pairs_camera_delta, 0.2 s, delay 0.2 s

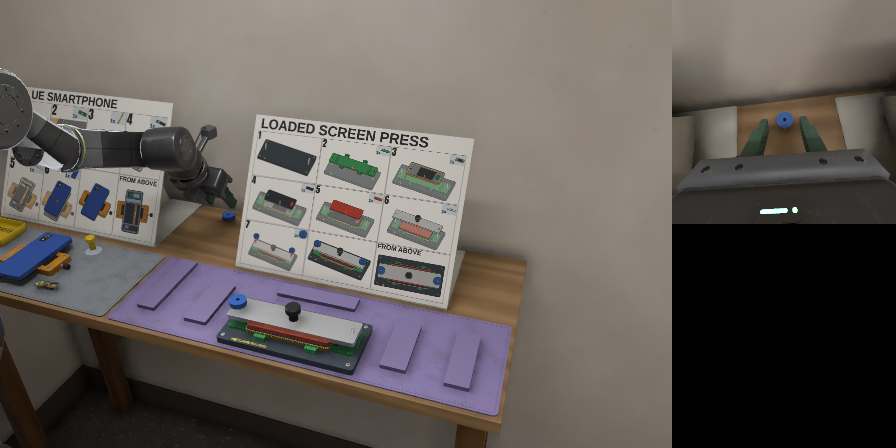R -249 -52 1278, 25 39 89, 92 18 -34, 44. Base. Camera 677, -3 -85 -52

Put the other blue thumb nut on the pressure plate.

position x=+3 y=+6 z=+11 | base forward=+0 left=+0 turn_left=+0.0
